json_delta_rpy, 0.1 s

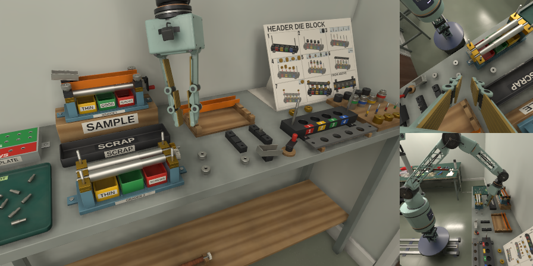R 808 -14 110, -34 1 -94, 62 75 -21, 29. Base. Camera 235 219 472, 75 -36 -56, -42 -91 3

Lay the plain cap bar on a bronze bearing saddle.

{"arm": {"position": {"x": -5.2, "y": -24.9, "z": -4.4}, "rotation": {"roll": 1.7, "pitch": -3.0, "yaw": 6.5}}}
